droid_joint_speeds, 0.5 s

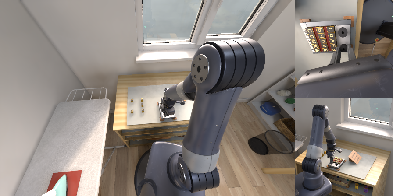R joints -24 33 114 1 33 79, 363 136 65, 0 0 -100, -83 -56 0, 23. Torso joints 509. Base. Head 15 55. Camera 10 173 724, 56 15 -82, 26 -97 0

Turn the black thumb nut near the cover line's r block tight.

[0.00, 0.00, 0.00, 0.00, 0.01, 2.08, 0.85, 0.000, 0.000, 0.000, 0.000, 0.00, 0.00]
